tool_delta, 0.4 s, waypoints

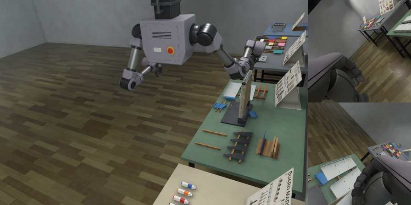R 683 755 1766, 0 100 0, 9 0 100, 16, tips 12 26 124, 21 56 125, 5 59 126, -12 42 56, -27 39 52. L -43 800 1913, 4 96 27, -58 24 -78, 25, tips 15 -27 124, 22 -67 125, 5 -66 125, -11 -40 66, -27 -38 59. Base. Camera 1095, -5 49 87, 99 10 0

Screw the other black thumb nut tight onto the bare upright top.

R500500500500500532485t509533487i499485493m500483491r500499501l500501499 L500500500500500500501t500500500i500499500m500500500r500500500l500500500 B500500500
